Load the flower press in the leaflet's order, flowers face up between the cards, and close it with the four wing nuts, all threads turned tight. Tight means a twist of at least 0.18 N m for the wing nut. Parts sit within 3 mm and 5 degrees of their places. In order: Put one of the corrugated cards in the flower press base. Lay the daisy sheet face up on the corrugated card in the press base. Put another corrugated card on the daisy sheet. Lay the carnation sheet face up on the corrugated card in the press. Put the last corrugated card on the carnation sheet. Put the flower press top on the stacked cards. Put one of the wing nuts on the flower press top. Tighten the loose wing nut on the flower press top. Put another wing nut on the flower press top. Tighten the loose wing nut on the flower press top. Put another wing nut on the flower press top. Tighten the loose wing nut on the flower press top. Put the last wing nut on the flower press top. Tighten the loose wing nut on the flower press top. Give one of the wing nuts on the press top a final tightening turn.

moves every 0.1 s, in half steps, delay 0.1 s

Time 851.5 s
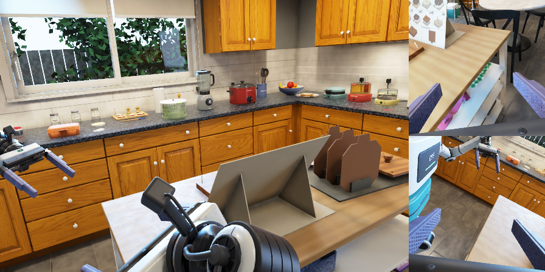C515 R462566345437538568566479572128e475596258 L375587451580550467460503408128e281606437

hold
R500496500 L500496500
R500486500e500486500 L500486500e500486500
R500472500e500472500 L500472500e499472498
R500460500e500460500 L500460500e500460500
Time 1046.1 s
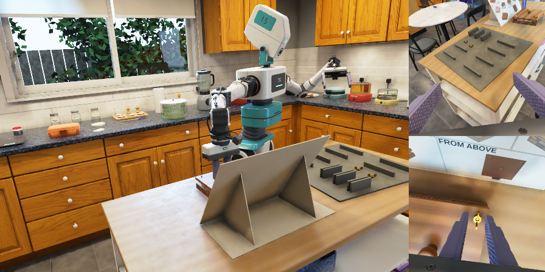C515 R508615482499600500413499451040e514544556 L697554675474550418405503532128e675571769

hold
hold
R500500500500472500500
R500500500500426500500
R500500500500394500500
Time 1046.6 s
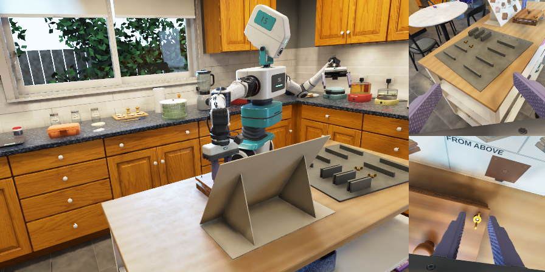C515 R508615482499600500429499430040e514544556 L697554675474550418405503532128e675571769

R500500500500384500500
R500500500500384500500
R500500500500384500500
R500500500502384499500
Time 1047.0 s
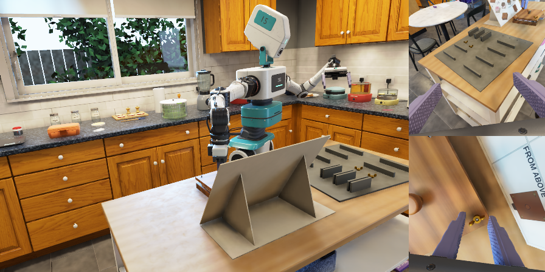C515 R508615482500600499509499400040e513544557 L697554675474550418405503532128e675571769

R500500500502382499500
R503500501500382500500
R500500500498384501500
R498500501500384500500
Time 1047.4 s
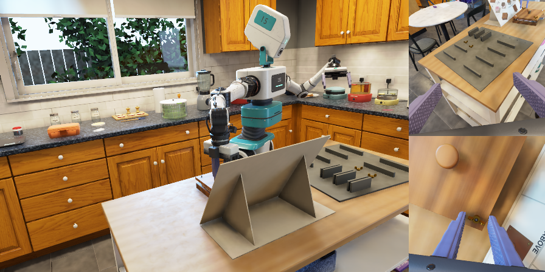C515 R508615482500600500576499436040e514544557 L697554675474550418405503532128e675571769

R500500500501384502500
R502500499500384500500
R500500500500382500500
R498500501500382500500
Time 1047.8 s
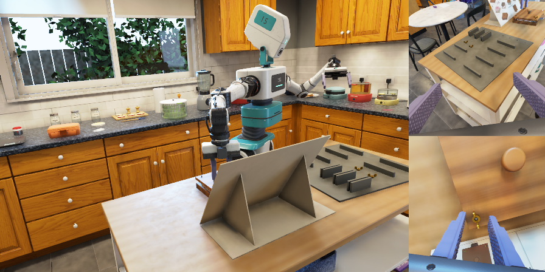C515 R508615481501600500596499530040e514544556 L697554675474550418405503532128e675571769

R500500500500384500500
R500500500500384500500
R500500500498382501500e498492501 Le502500499
R500500500498382501500
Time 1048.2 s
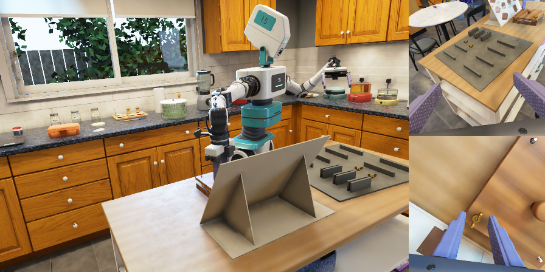C515 R508615482500600500537500593040e514544556 L697554675474550418405503532128e675571769

R498500501500384500500
R500500500500384500500
R500500500500384500500
R498500501500384500500
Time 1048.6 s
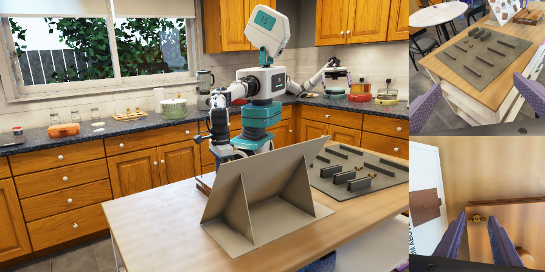C515 R508615482500600501451500587040e514544556 L697554675474550418405503532128e675571769

R500500500500384500500
R502500499498410501460
R502500499500456500500
hold
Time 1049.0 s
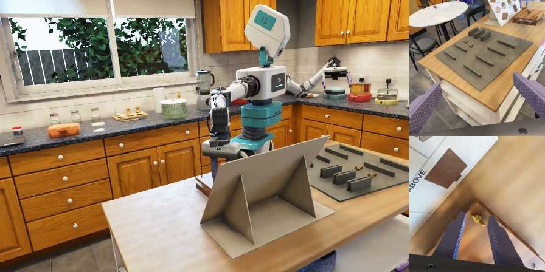C515 R507615482500600500409499541036e514544556 L697554675474550418405503532128e675571769

hold
hold
hold
hold
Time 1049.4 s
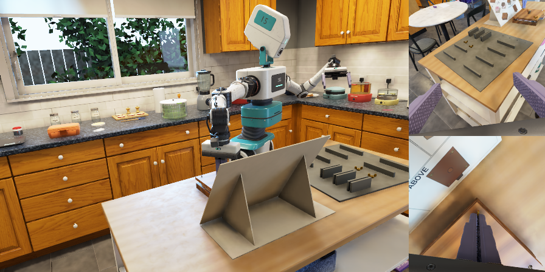C515 R508615482500600501409500541002e515544556 L697554675474550418405503532128e675571769

hold
R500500500498526501500
R500502500498574501500
R500502500500606500500
R498502501500616500500
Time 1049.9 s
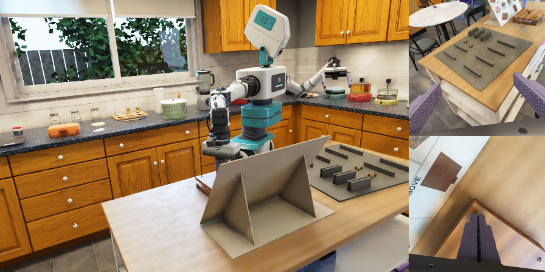C515 R508615482500600500430500571002e514544556 L697554675474550418405503532128e675571769

R498502501500618500500
R498502501500618500500
R498502501502616499500
R498502501502616499500
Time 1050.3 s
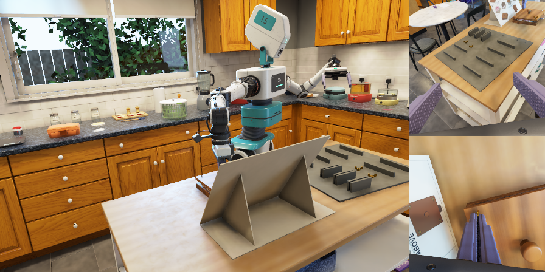C515 R508615481500600499511501599002e514544556 L697554675474550418405503532128e675571769

R498502504502618499500
R498502504502618499500
R498502504502618499500
R499502503502618499500e497494499
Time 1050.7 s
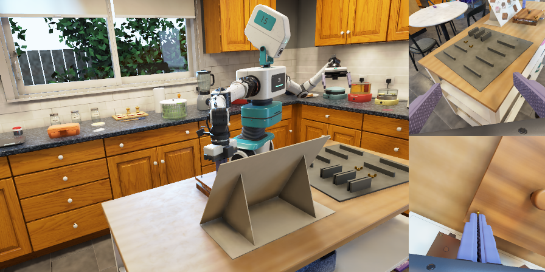C515 R508615481500600500584500554002e514545556 L697554675474550418405503532128e675571769

R500502504502616499500
R500502504502616499500
R500502504500616500500
R500502504500618500500
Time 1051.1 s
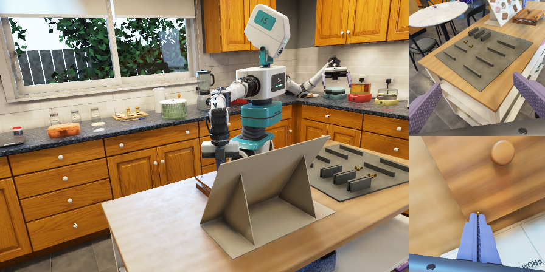C515 R507615481500600499598500479002e514544556 L697554675474550418405503532128e675571769

R502502503502618499500
R502502503502616499500
R504502502501616497500
R504502502501616497500
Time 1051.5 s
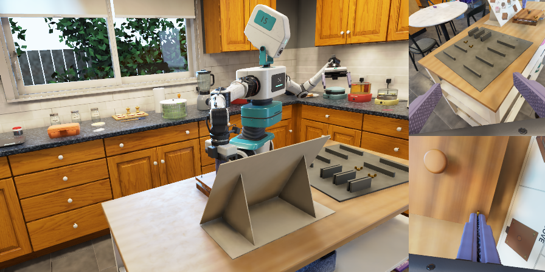C515 R507615481499600499535500406002e513544557 L697554675474550418405503532128e675571769

R503502501501616497500
R503502501499618498500
R503502501499618498500
R502502499499616498500
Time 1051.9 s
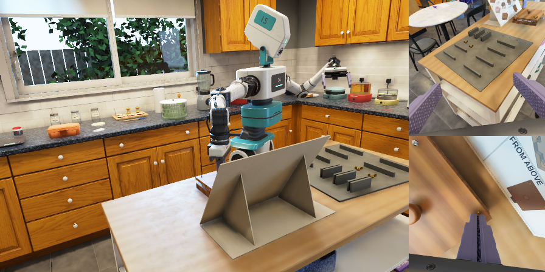C515 R507615482499600500459499409002e513544557 L697554675474550418405503532128e675571769

R502502499499590498500
R502502499499544498500
hold
hold
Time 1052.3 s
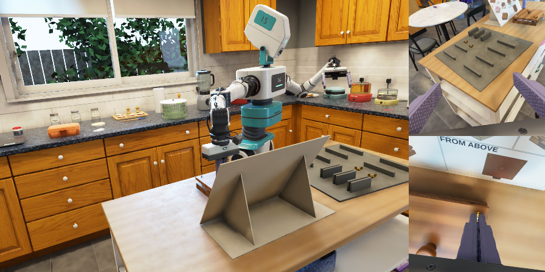C515 R507615482499600500413499451002e514544557 L697554675474550418405503532128e675571769

R502502499499498498538
hold
hold
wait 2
R499500498500500500500
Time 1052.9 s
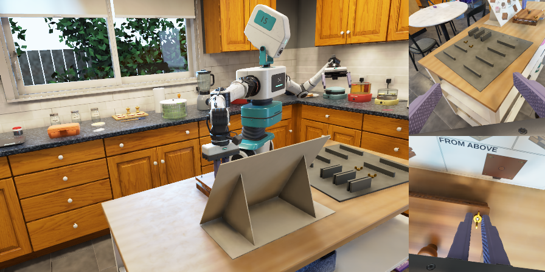C515 R508615482500600500413500451028e513544557 L697554675474550418405503532128e675571769

R499500498500492500500
R502500499500450500500
R500498500500406500500
R500498500500388500500
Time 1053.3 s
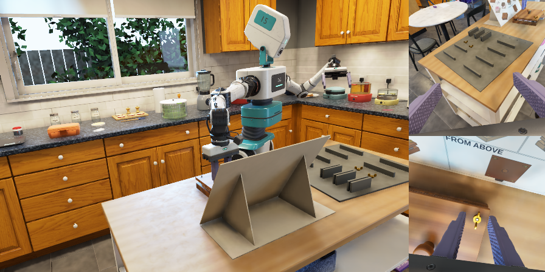C515 R508615482500600500429500430040e514544556 L697554675474550418405503532128e675571769

R500500500500384500500
R500502500500382500500
R500500500500382500500
R500500500500384500500
